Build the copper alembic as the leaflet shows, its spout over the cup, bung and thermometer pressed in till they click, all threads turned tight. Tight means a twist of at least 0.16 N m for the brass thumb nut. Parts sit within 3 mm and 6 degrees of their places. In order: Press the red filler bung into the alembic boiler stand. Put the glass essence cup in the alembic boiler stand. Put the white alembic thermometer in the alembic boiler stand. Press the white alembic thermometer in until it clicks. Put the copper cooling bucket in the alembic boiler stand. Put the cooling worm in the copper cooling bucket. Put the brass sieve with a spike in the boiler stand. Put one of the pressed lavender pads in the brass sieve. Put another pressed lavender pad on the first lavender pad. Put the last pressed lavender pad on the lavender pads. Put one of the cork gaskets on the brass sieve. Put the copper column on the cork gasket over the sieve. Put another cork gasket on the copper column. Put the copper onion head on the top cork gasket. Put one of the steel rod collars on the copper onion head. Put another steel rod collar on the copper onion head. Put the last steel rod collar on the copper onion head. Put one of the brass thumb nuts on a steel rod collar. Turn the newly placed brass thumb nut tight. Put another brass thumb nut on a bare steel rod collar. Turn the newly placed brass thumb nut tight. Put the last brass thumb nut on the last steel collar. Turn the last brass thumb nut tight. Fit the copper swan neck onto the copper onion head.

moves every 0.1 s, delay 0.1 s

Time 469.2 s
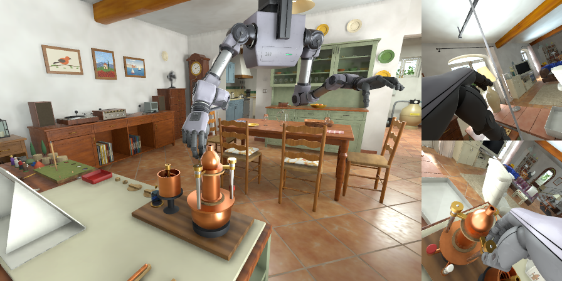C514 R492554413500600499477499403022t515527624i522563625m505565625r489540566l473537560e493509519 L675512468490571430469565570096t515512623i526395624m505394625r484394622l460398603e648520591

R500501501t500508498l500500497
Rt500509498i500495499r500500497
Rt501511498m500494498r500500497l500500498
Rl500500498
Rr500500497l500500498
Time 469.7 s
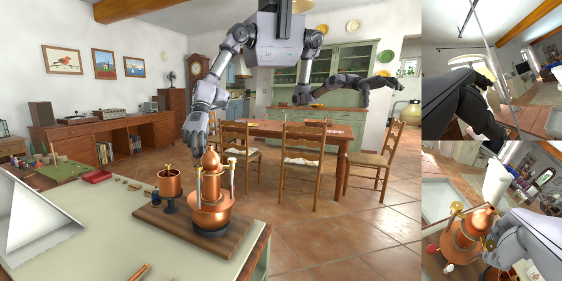C514 R492554413501600499477499403020t515529624i522563625m505564625r489540561l473537556e493509519 L675512468490571430469565570096t515512623i526395624m505394625r484394622l460398603e647520591

Rt501514496i499492498m500492497l500500498
R499500501t502525490i499487495m500486494r500501498l500501498
R499500501501500501500t503531487i499483494m500483493r500501498l500501498
Rt503531487r500501498
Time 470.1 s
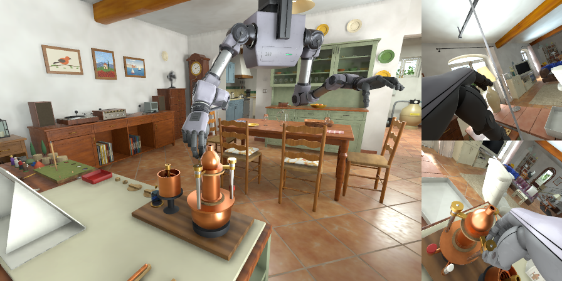C514 R492554413501600499477500403018t515530624i522563625m505564625r488541559l473538553e493509519 L675512468490571430469565570096t515512623i526395624m505394625r484394622l460398603e647520591

Rt504534484i498481492m500481491r500501498l500501498
Rt503533485i499482493m500482491
Rt503534484i498481492m500481491r500501499l500501499
R499500500500502500500t505540479i498477491m500478489l500501499
R499500500500509500500t505542477i498476490m500477488
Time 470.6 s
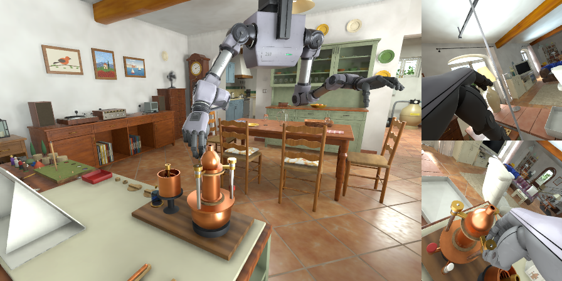C514 R492554413500600500477500403018t515531624i522563625m505563625r488542556l472539551e493509519 L675512468490571430469565570096t515512623i526395624m505394625r484394622l460398603e647520591

R499500500500516500500
R499500500500519500500i498477490
R498500500500519500500
R498500501500520501500
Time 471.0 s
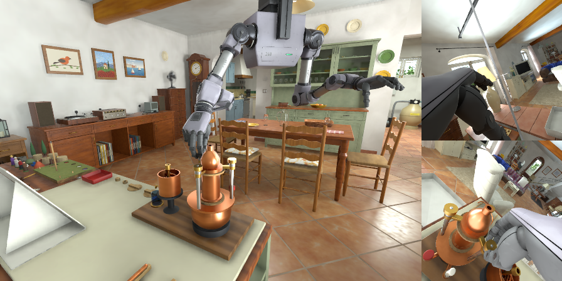C514 R492554413501600500457500410017t511531624i522562625m505564625r488543556l472540551e499511517 L676512468490571430469565570096t515512623i526395624m505394625r484394622l460398603e647520591

R498500501501520501500
R497500501501520501500t513542477i498479491m500476487
R497500502501520500500
R497500502500515501500
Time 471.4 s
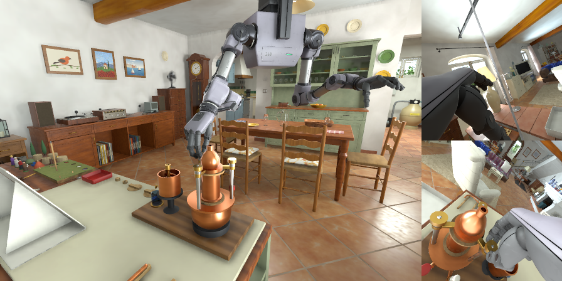C514 R492554413500600500434500425016t507531623i522561624m505564625r488543556l472540551e507513513 L676512468491571430469565570096t515512623i526395624m505394625r484394622l460398603e647520591

R499500501500498500500t516542477
hold
Rt517542476
hold
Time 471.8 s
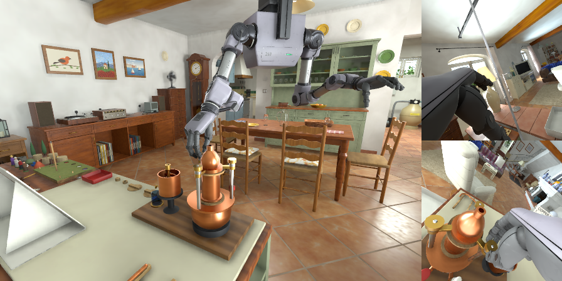C514 R492554413501600499433500426017t509531623i522561625m505564625r488543556l472540551e506513514 L675512468490571430469565570096t515512623i526395624m505394625r484394622l460398603e647520591

hold
R498500502501501501500t514536483i499483493m500480490
R497499502t505515496i499494498m500492497
Rt499500500i500499500m500500501
